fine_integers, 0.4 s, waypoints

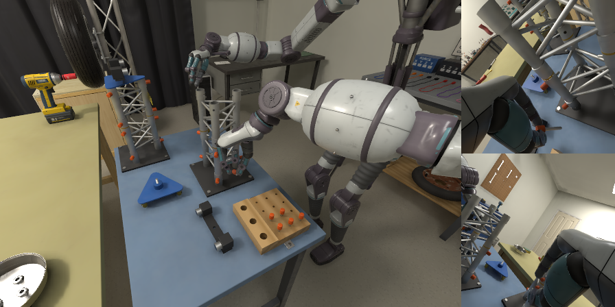R 600 -443 974, 41 40 -82, 58 58 57, 12, tips 21 36 154, 23 81 155, 9 55 93. L 609 70 854, 4 12 -99, -86 50 3, 0, tips 22 -44 153, 24 -74 154, 9 -56 78. Base. Camera 797 528 1283, -29 -75 -60, -93 36 -1
59970,-44329,97351,10687,25793,8130,1157,2132,3565,15362,2296,8070,15533,899,5453,9287,60944,6993,85374,-15174,26415,1321,29,2154,-4435,15302,2395,-7374,15442,875,-5634,7839,0,0,0

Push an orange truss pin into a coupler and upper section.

59946,-44291,97289,10691,25799,8137,1113,2119,3578,15361,2285,8058,15533,898,5471,9272,65631,6466,87486,-19028,28710,-620,0,2254,-5148,15082,2502,-6674,15215,874,-5570,7891,-2,-1,0
